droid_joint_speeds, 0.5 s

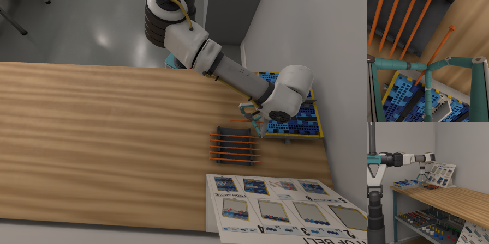R joints 94 58 -104 62 -83 78 63, 616 -457 20, 1 1 -100, -50 86 0, 4, tips 0 -10 166, 6 5 166, -6 5 166. Torso joints 347. Base. Camera 511 -807 682, -19 28 -94, 84 55 0

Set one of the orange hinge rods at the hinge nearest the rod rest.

[0.00, 0.00, 0.00, 0.00, 0.00, 0.00, 0.00, 0.78, 0.000, -0.037, 0.004, 0.034, 0.020, 0.003, -0.033, 0.020, 0.004, 0.000, 0.000, 0.000, 0.000]
